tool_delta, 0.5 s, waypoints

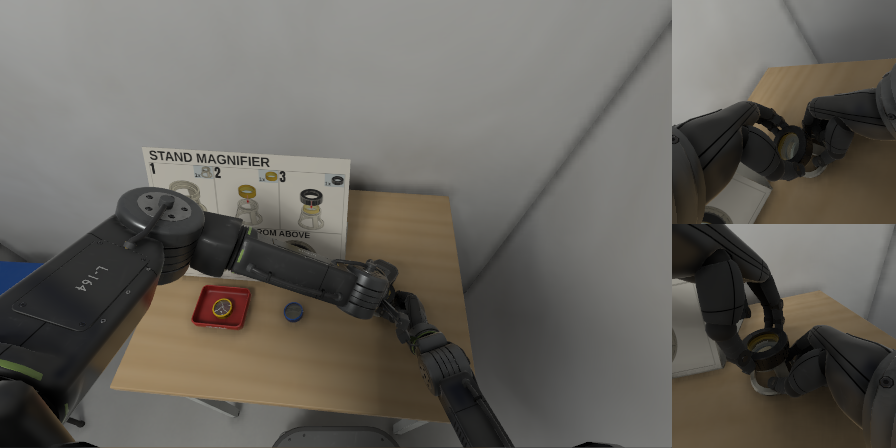R 108 697 284, -66 64 39, 51 0 86, 11, tips 14 23 105, 12 56 105, 5 36 63, -8 34 55, -18 33 50. L 95 651 294, -1 100 0, -51 -1 -86, 50, tips 13 -9 105, 20 -72 105, 4 -72 105, -8 -34 50, -18 -33 45. Base. Head 0 54. Camera 709, 0 81 59, 100 0 0

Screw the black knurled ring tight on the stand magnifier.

R500500501500500500500t497500499i500500501m500500500l500500500 L500502500501501598487t499486499i498509500m502509499r500499498l500499497 B500500500
